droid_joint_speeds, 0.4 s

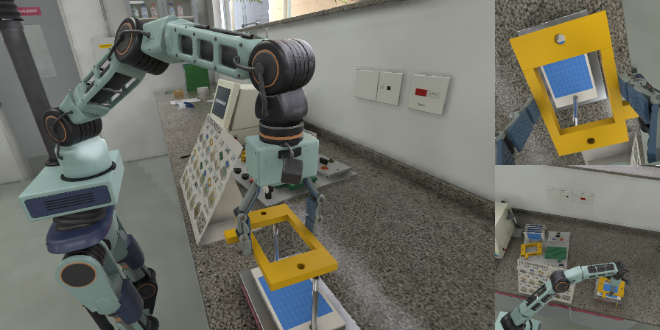R joints 40 56 -30 51 25 80 27, 424 -516 188, -2 2 -100, -100 0 2, 109. Torso joints 450. Base. Camera 268 -865 498, 27 87 -41, 95 -32 -7

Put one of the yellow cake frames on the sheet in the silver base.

[0.05, 0.21, 0.04, -0.34, 0.01, 0.12, 0.09, 0.29, 0.000, 0.000, 0.000, 0.000]
